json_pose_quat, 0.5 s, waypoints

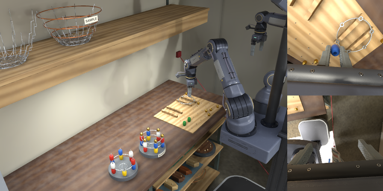R 279 -377 377, 0 0 -100, 0 -100 0, 110. L 533 -7 113, 0 0 -100, 69 -73 0, 21. Base. Camera -429 1287 993, 65 -59 -48, -69 -73 -4
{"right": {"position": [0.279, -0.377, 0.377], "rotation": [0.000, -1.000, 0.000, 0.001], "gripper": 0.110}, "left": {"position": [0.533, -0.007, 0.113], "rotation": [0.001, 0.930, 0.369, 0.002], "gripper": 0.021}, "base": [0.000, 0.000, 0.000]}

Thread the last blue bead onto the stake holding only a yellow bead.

{"right": {"position": [0.278, -0.377, 0.377], "rotation": [-0.001, -1.000, 0.000, 0.001]}, "left": {"position": [0.502, 0.117, 0.131], "rotation": [-0.002, 0.929, 0.369, 0.001], "gripper": 0.010}}
